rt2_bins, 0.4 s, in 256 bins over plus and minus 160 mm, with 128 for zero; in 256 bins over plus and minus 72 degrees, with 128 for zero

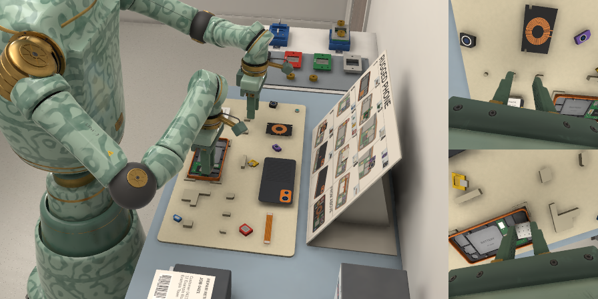R 406 -108 43, 0 -6 -100, -13 -99 6, 25. L 487 125 56, 0 -1 -100, -12 -99 1, 35. Base. Camera 612 -1141 924, -12 77 -62, 99 16 0

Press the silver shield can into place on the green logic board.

0 119 143 124 133 127 139 206 160 193 120 128 128 123 174 128 128 128
